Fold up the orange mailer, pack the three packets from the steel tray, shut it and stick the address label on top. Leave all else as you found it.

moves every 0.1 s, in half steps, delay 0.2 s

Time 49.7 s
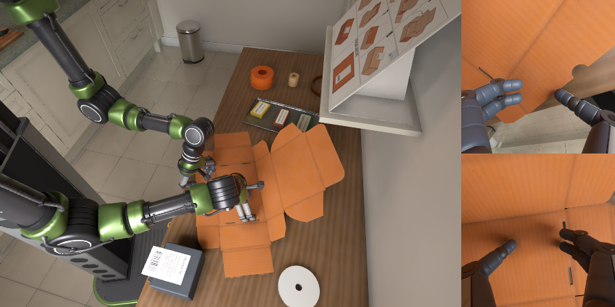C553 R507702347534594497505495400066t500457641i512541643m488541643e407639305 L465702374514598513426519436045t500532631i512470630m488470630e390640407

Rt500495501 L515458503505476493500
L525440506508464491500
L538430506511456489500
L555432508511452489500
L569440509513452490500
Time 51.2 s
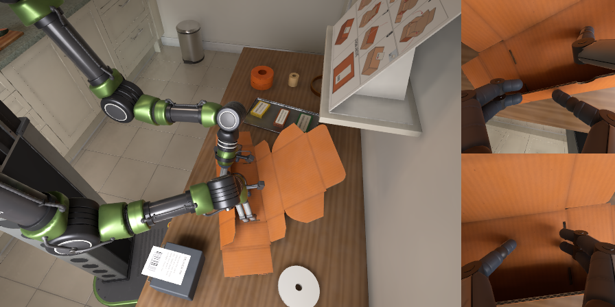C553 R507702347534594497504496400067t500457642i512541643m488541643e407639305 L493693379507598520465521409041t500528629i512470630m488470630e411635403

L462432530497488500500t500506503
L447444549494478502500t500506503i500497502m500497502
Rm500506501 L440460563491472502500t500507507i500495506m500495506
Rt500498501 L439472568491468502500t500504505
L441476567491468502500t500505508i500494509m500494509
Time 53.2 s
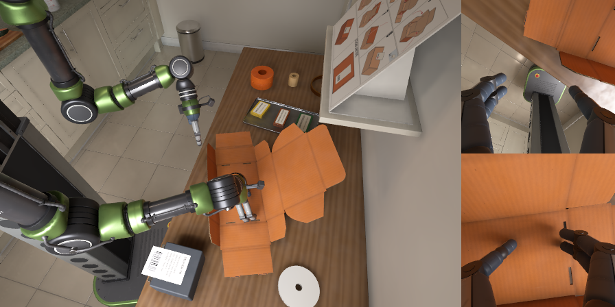C553 R507702347534594498505496400067t500458642i512541643m488542643e407639305 L459685416500600497529497404101t500560646i512442647m488442647e373640407

hold
hold
Rm500502502
hold
hold
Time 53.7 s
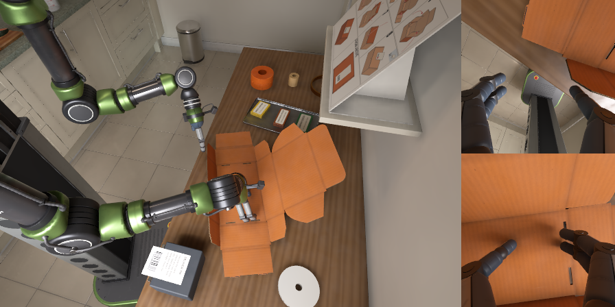C553 R507702347534594497504495400067t500457641i512541643m488542643e407639305 L461694416500600497530497405102t500560646i512441647m488441647e374640408

hold
hold
Rt500500501
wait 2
Rm500502501 L531500506499502498500
Rm500501501 L562500514
L588498512500504497500
L597498500
L595498478
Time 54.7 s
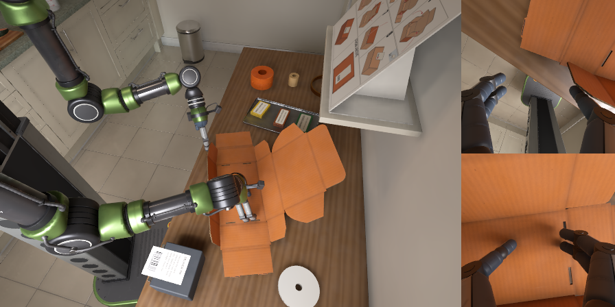C553 R507702347534594497504495400067t500457642i512541643m488542643e408639305 L466695418501600496530496405102t500560646i512441647m488441647e377640409

Rt500500501 L586498457
L562498433
L534500417
Rt500500501m500500501 L502500409
L472500410
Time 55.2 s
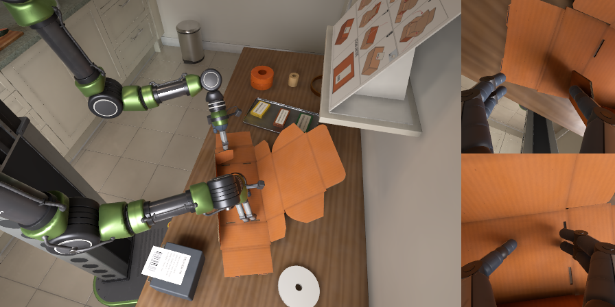C553 R507702347534594497505496400067t500458642i512541643m488542643e407639305 L484694411501600497528497404102t500560646i512441647m488441647e393639413

L447500420
L434498432t500502500
Rt500501500 L448498457
Rm500500501 L475500479498498501500
L528500506497490500500
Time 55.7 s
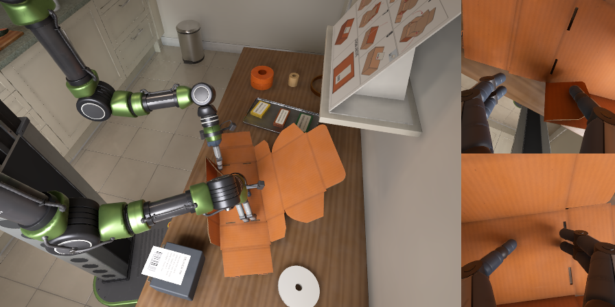C553 R507702347534594498505496400067t500457642i512541643m488542643e407639305 L476694394502600497529497404102t500560646i512441647m488441647e386640410

L570502527497480500500t500500499
Rm500499501 L592502558497468500500
L590502585497460500500
L584498612500458500500
L580496628504460502500t500499501
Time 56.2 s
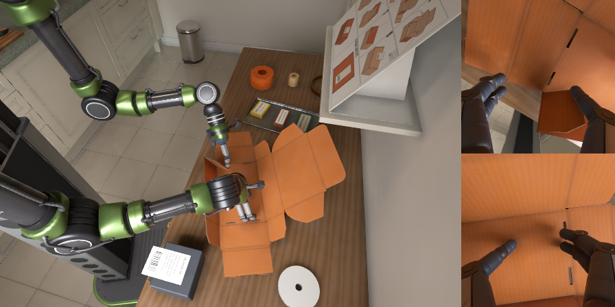C553 R507702347534594497505496400067t500457642i512541643m488542643e407639305 L485695399502600495540495409103t500561645i512441647m488441647e390640411

L586496631508468504500
L594500622508474504500
Rt500502500 L606508595507482502500
L606514564
L590512523
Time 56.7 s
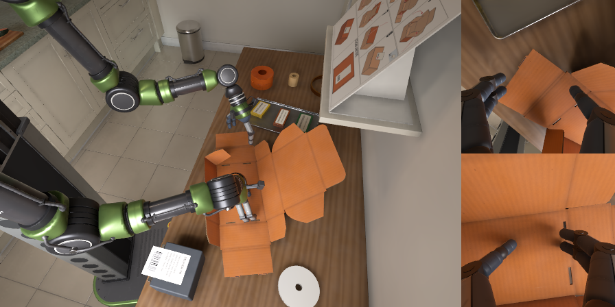C553 R507702347534594497505496400067t500457642i512541643m488542643e407639305 L504695424501600498562498421102t500560646i512441647m488441647e407637416

Rm500498501 L567506491
Rt500502501 L539502459
L517498444
L479492448498500497500
Rm500497501 L445486462495500494500
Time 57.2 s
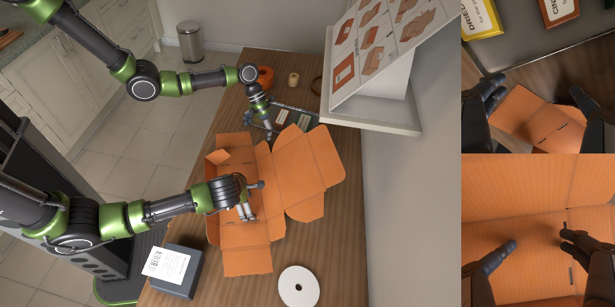C553 R507702347534594497504495400067t500458641i512541643m488542643e407639305 L519697426500600499564499423102t500560646i512441647m488441647e424629421

L420488476493502495500
L410490482495506497500
L408498474497512500500
L417496463499516498500
Rm500496501 L438492444500518500500
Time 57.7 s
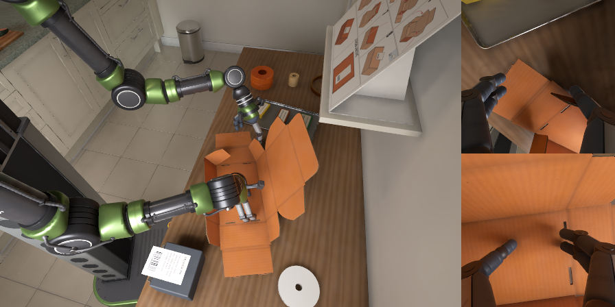C553 R507702347534594497505496400066t500458642i512541643m488542643e407639305 L507695419504600496563495422103t500561646i512441647m488441647e412635417

L464490429500518500500
L499490422501518502500
L530494422500516500500t500500499
Rm500496501 L554498429498512501500t500501499
L567500439
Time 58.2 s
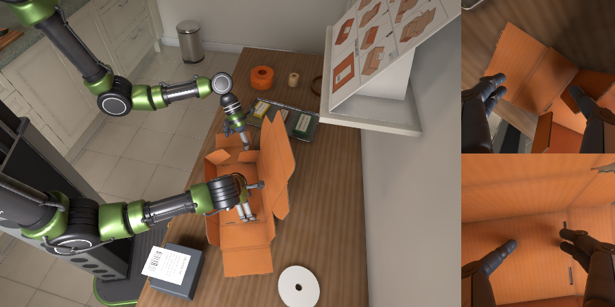C553 R507702347534594497505496400067t500457642i512541643m488542643e407639305 L499693407503600496553495415101t500559646i512441647m488441647e401638413

L576498450
L576498460t500503500
Rm500495501 L557498475
L524500489
L470502501502504499500
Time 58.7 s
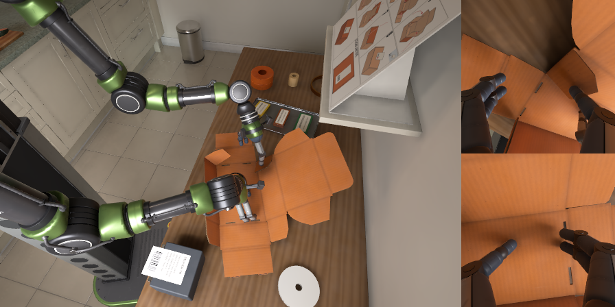C553 R507702347534594497505496400067t500457642i512541643m488542643e407639305 L513693396502600495550494413102t500560645i512441647m488441647e415634412

L423504510502506499500t500499500
Rt500503500 L392500519500510500500t500495501i500503501m500503501
L387490525500514500500t500490501i500507501m500507501
L411466532500520500500t500480501i500515501m500515501
L441446539500524500500t500477499i500518500m500518500
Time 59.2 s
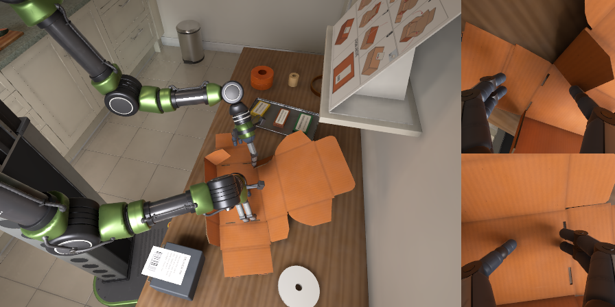C553 R507702347534594497505496400067t500457642i512541643m488542643e407639305 L503693397503600495546494412099t500559646i512442647m488442647e409636411

L470442546497526500500t500471496i500523498m500523498
L487452551494524499500t500505499i500499499m500499499
L495468552493522501500
Rm500495501 L501482553492520499500t500512500i500493500m500493500
L503494552492518499500i500499498m500499498
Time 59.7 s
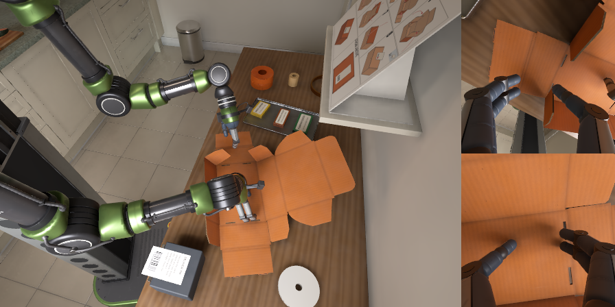C553 R507702347534594497505495400067t500457642i512541643m488542643e408639305 L493684406503600493531492405059t500536645i512461647m488461647e401638413

Rt500504501 L504504550492516499500t500497495i500504495m500504495
L503512549494514499500t500497497i500502498m500502498
Rm500494500 L502522544494514499500t500493499i500505500m500505500
L501530543494512499500t500498496i500503496m500503496
L502534542493512498500t500497493i500508487m500508487
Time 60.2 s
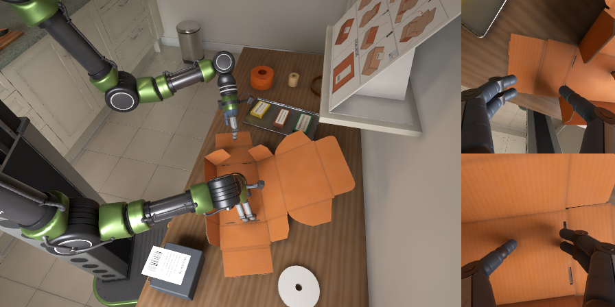C553 R507702347534594497505495400066t500458642i512541643m488542643e407639305 L493684417503599487519486403065t500541642i512459644m488459644e406637417

L499540541494512499500i500507487m500507487
L500546538494512499500t500497493i500502493m500502493
L500564533t500496493i500503497m500503497
Rt500504500m500493500 L499580524497506500500t500495495
L498564514t500498499i500501499m500501499
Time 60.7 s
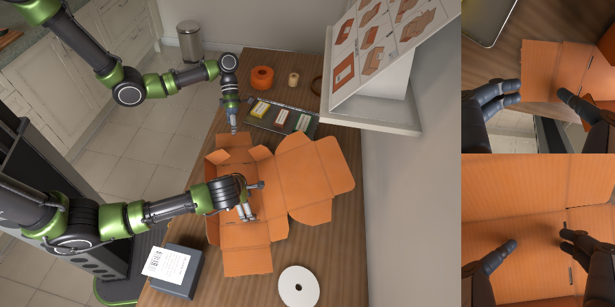C553 R507702347534594498505496400066t500458642i512541643m488542643e407639305 L494692425502598482510482402051t500536634i512468632m488468632e410635421

L499536506t500492497i500505498m500505498
L500512500t500498499i500501500m500501500
Lt500496498i500503499m500503499
Lt500502501i500498501m500498501
hold
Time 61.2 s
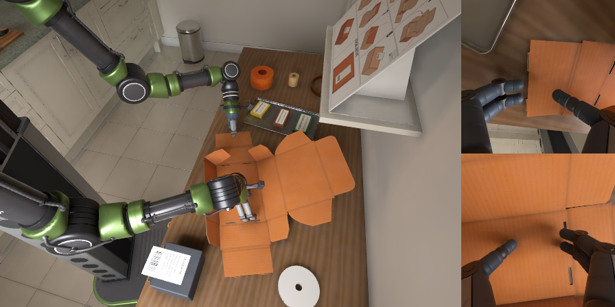C553 R507702347534594498505496400066t500458642i512541643m488542643e407639305 L494702428502598481508481402041t500529629i512472630m488472630e413634423

L504482476505500503500t500503501i500497501m500497501
Rm500492500 L508452435515498509500t500502500i500498500m500498500
L516438391521496517500t500503500i500497500m500497500
L520448354523494525500
L533472352519496531500t500502501i500498501m500498501
Rm500493501 L552494372513496533500
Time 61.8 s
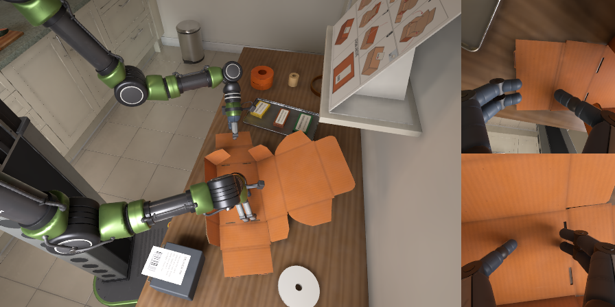C553 R507702347534594498505496400066t500458642i512541643m488541643e407639305 L495696420498599487510487401046t500532630i512469631m488469631e412635420

L566506409508498532500
Rt500504500 L572512446505500529500
L572514469501500524500
L554510485501500517500
hold
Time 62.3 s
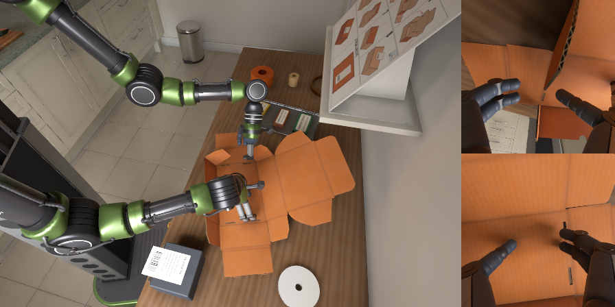C553 R507702347534594498505496400066t500457642i512541643m488541643e407639305 L505694397475597497513500401050t500534631i512467632m488467632e431626412

hold
Rm500494501
hold
hold
hold
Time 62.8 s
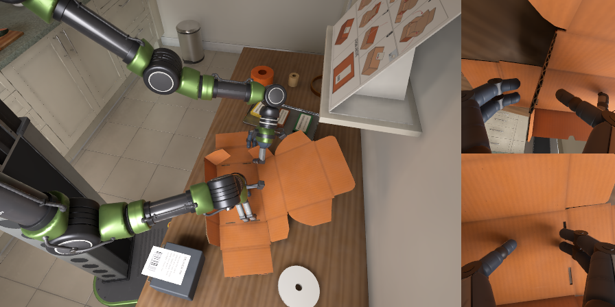C553 R507702347534594497505495400066t500457642i512541643m488541643e407639305 L512696395468595497513502401050t500534631i512467632m488467632e445615412

L500500497498500501500t500498499i500502499m500502499
Rm500495500 Lt500495499i500505499m500505499
Rt500505500 L502498499i500505499m500505499
hold
Lt500495500i500505500m500505500
Rm500495501 Lt500495500i500505500m500505500
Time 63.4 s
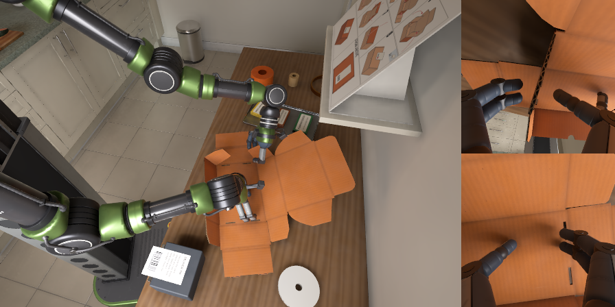C553 R507702347534594497505495400066t500458641i512541643m488541643e407639305 L512696394467594497513501401042t500530630i512471631m488471631e446614412

Rt500504501 Lt500495500i500505500m500505500
Lt500495500i500505500m500505500
Lt500495500i500505500m500505500
Lt500495500i500505500m500505500
Lt500495500i500505500m500505500
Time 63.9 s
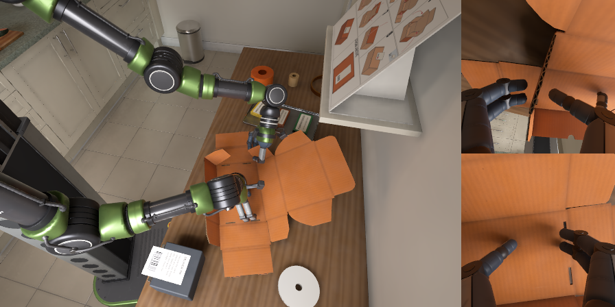C553 R507702347534594498505496400066t500458642i512541643m488541643e407639305 L512695395467594497513501401028t500523630i512478631m488478631e446614412

Lt500495500i500505500m500505500
Lt500495500i500505500m500505500
Rt500504500 Lt500495500i500505500m500505500
Rm500496501 Lt500495500i500505500m500505500
Lt500495500i500505500m500505500
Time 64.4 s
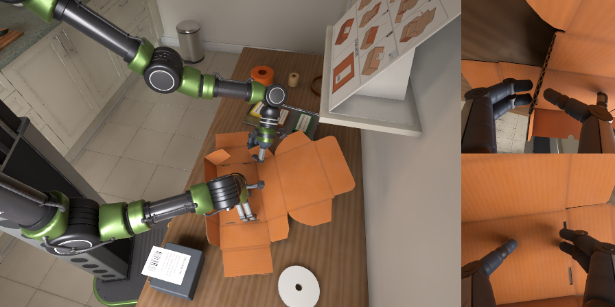C553 R507702347534594498505496400066t500458642i512541643m488541643e407639305 L512696395467594497513501401014t500515630i512485631m488485631e446614412

Lt500495500i500505500m500505500
Lt500495500i500505500m500505500
Lt500495500i500505500m500503500
Lt500498498i500501499m500502498
Lt500494495i500503497m500506496
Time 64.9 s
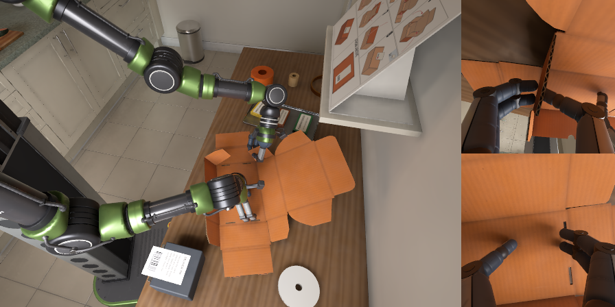C553 R507702347534594497505495400066t500458642i512541643m488541643e407639305 L512695395467594497513501401001t500509630i512492631m488490632e446614412

Lt500490492i500506495m500509494
Lt500489491i500507495m500510494
Lt500489492i500507496
Lt500490493m500510495
L497498500502500499500
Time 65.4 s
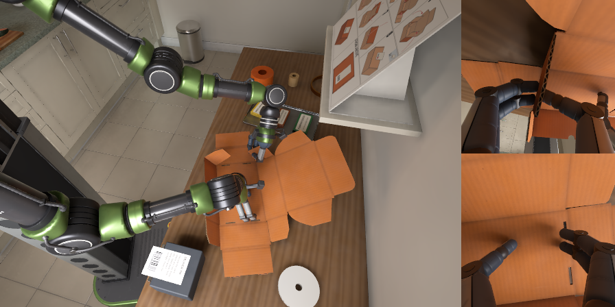C553 R507702347534594497505495400066t500458642i512541643m488541643e407639305 L512696394467594497513501401000t500507628i512494629m488491630e446614412

L488502497501500489500
L475508494503500475500
L465514492503500459500
L463520491505500445500
L465526492506500434500
L468528492506500427500
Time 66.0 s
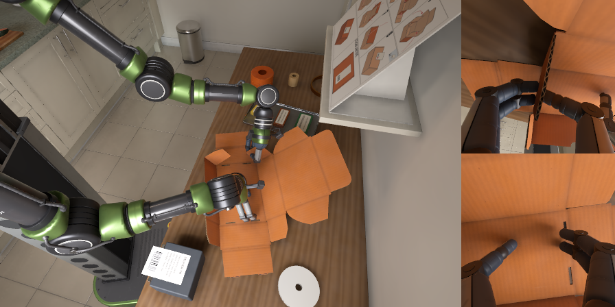C553 R507702347534594497505495400066t500458642i512541643m488541643e407639305 L510697394479598498513501401000t500507628i512493629m488491630e435624411

Rt500503500 L473532491506500424500
L477534493506500427500
Rm500497500 L483532495505500448500
L490528497
L496526498
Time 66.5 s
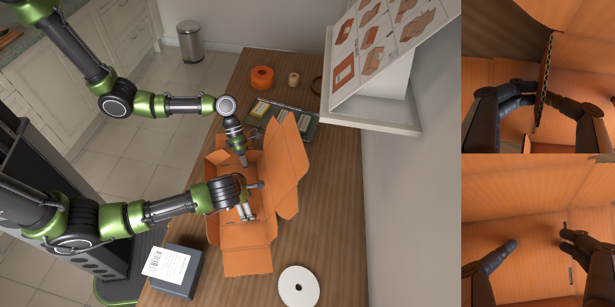C553 R507702347534594497505495400066t500458642i512541643m488541643e408639305 L505702393529596502513498401000t500507628i512492629m488492630e402638410

L499526498
Lt500491495i500508497m500510493
Rm500497501 L499520498
L499520498
Lt500491494m500509496
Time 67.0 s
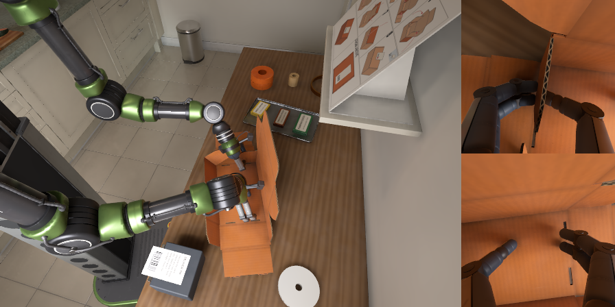C553 R507702347534594498505496400066t500458641i512541643m488541642e408639305 L505704393541591503513498401000t500507627i512492629m488491630e395639410

Rt500503501
hold
R492508493t500499506i500504504m500501506
R491492492t500498506m500502506
R487474474499504506500t500494505i500506503m500507506
R482462448503508508500t500493502i500504501m500510503
R480456424507516509500t500491499i500507500m500510499
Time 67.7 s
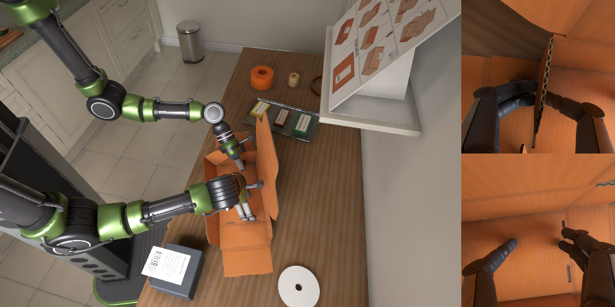C553 R506701346533594497505496400069t500456647i512545646m488541648e407639305 L505705393541591504513498401000t500506626i512492629m488491629e395639410

R478466411511524514500t500494498i500505500m500506498
R478480405513530520500t500493498i500507500m500507498
R481488402515532522500i500505500
R487494396515534522500t500493499i500507500m500507499
R492496387514538524500
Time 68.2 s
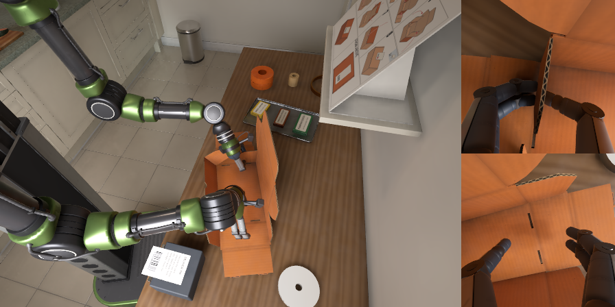C553 R502694330524597500491502400091t500446646i512553647m488554647e402640302 L505705392541591504513499401000t500506626i512492629m488491629e395639410

R508500379513544526500
R534504372508552527500
R565510385503548523500
R592514420500534516500
R595514463
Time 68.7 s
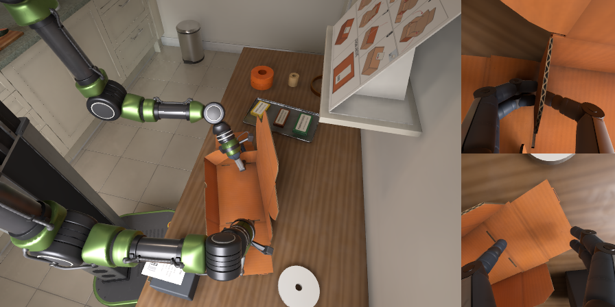C553 R503694306507600505460507409102t500440645i512559647m488559647e405639299 L505705392541591504513499401000t500506626i512492629m488491629e395639410

R577508500
R548502531
R519500554
R489496557
R457492542502496496500
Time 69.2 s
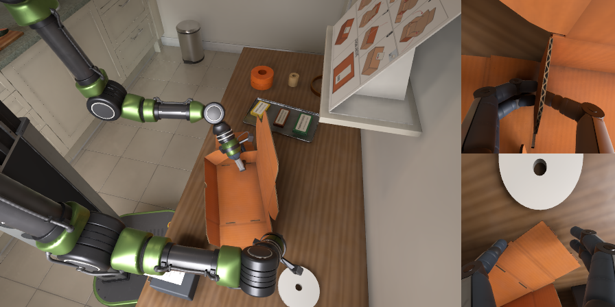C553 R519696301502600504450505414102t500440645i512559647m488559647e423635296 L505705392540591504513499401000t500506626i512492629m488491629e395639410

R432490533502494493500i500501500
R418496535501492492500
R419500549497496487500t500497501i500503500m500502500
R427502563494504482500
R446502576493512478500t500495500i500504500m500504500
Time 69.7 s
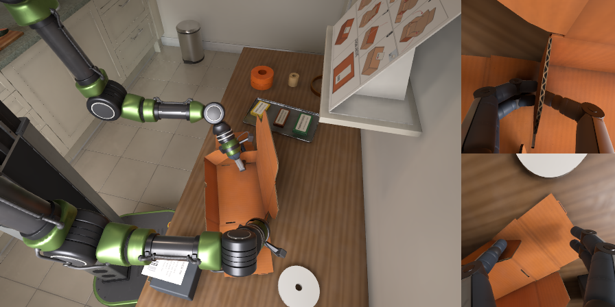C553 R508695310506600505453507412102t500440645i512559647m488559647e413638299 L505705392541591504513499401000t500506626i512492629m488491629e395639410

R467504587493516475500
R497504589494514479500
R526502584496510485500t500497500
R539500566
R529500540
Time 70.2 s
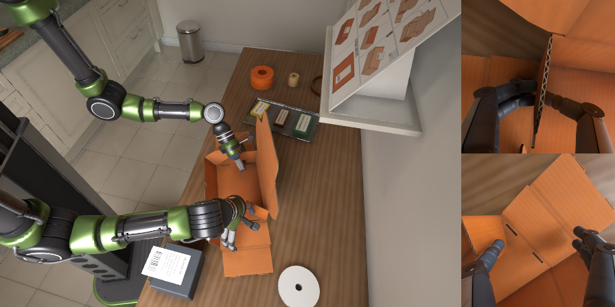C553 R501696326521598498447509416111t500435646i512563647m488563647e395640301 L505705392541591504513499401000t500506626i512492629m488491629e395639410

R515500519t500498499
Rt500499499
R493500498502490499500t500503500i500497500m500497500
R477502490501476494500t500504500
R469502486499466493500t500505500i500496500m500496500
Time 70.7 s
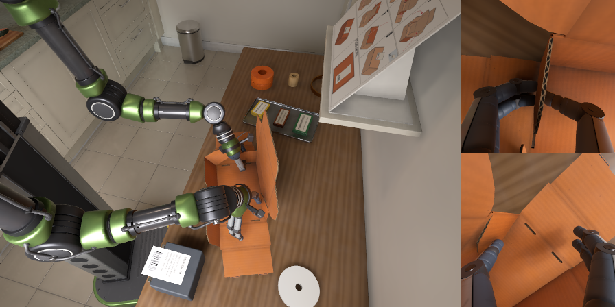C553 R505696333523597497446510416112t500434646i512563647m488563647e399640302 L505705392541591504513499401000t500506626i512492629m488491629e395639410

R466502486498464494500t500504500i500496500m500496500
R473500488496468495500t500504500i500496500m500495500
R479500489496474495500t500504500i500496500m500495500
R481500489496478495500t500504500i500496500m500495500
R481500489495478497500t500504500i500496500m500495500
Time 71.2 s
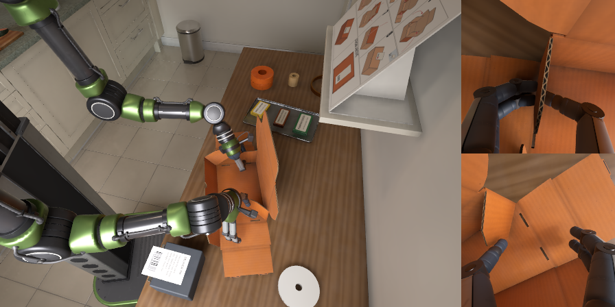C553 R500696331527596502466511407099t500441646i512558647m488557647e394640301 L505705392541591504513499401000t500506626i512492629m488491629e395639410

R489502493493480495500t500504500i500496500m500495500
R506508501494480492500t500504500i500496500m500495500
R519514505494482489500t500510499i500490499m500495500
R528516506494482489500t500504500i500495500m500495500
R532516508493484488500t500510495i500490495m500495500
